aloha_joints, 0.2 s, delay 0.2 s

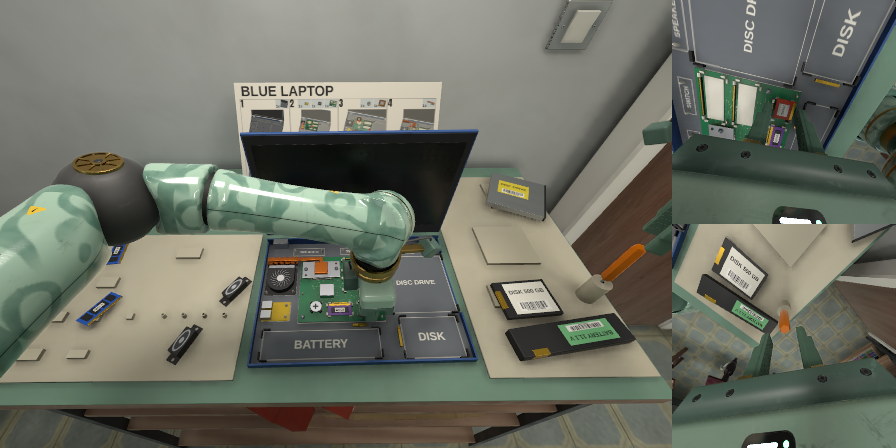R joints 67 78 -48 102 133 -130 11, 423 -473 181, 0 -1 -100, 84 -55 0, 34. L joints 89 2 -101 93 108 -92 31, 397 -64 35, 1 -3 -100, -100 -2 -1, 33. Torso joints 323. Base. Head -1 47. Camera 151 -1 508, 68 -1 -73, -1 -100 0
[1.562, 0.041, -1.766, 1.621, 1.885, -1.609, 0.535, 0.30, 1.167, 1.369, -0.833, 1.772, 2.322, -2.263, 0.184, 0.31, 0.323, 0.000, 0.000, 0.000, -0.014, 0.825]

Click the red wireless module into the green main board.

[1.579, 0.032, -1.774, 1.609, 1.924, -1.635, 0.539, 0.30, 1.167, 1.369, -0.833, 1.772, 2.322, -2.263, 0.184, 0.31, 0.323, 0.000, 0.000, 0.000, -0.016, 0.826]
